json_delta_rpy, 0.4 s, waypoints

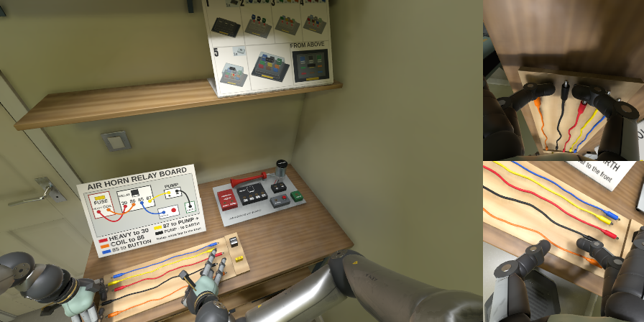R 404 87 68, 65 24 -72, 58 -78 26, 36, tips 0 -28 145, 23 100 131, 0 26 146, -23 102 129. L 406 395 13, -1 -22 -98, 99 16 -5, 20, tips 0 20 129, 23 -103 129, 0 -18 131, -23 -103 129. Base. Camera 138 -13 791, 75 -14 -64, -18 -98 0

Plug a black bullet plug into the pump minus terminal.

{"right": {"position": {"x": 0.3, "y": -0.1, "z": -0.1}, "thumb": {"thumb_x": 0.0, "thumb_y": 0.1, "thumb_z": 0.1}, "index": {"index_x": 0.0, "index_y": 3.4, "index_z": -3.3}, "middle": {"middle_x": 0.0, "middle_y": 0.3, "middle_z": 0.1}, "ring": {"ring_x": 0.0, "ring_y": -0.1, "ring_z": 0.1}}, "left": {"position": {"x": 0.4, "y": 0.2, "z": -1.9}, "grip": 0.13, "thumb": {"thumb_x": 0.0, "thumb_y": -3.0, "thumb_z": 0.3}, "index": {"index_x": 0.0, "index_y": 0.1, "index_z": 0.1}, "middle": {"middle_x": 0.0, "middle_y": 3.5, "middle_z": 0.0}, "ring": {"ring_x": 0.0, "ring_y": 0.1, "ring_z": 0.1}}}
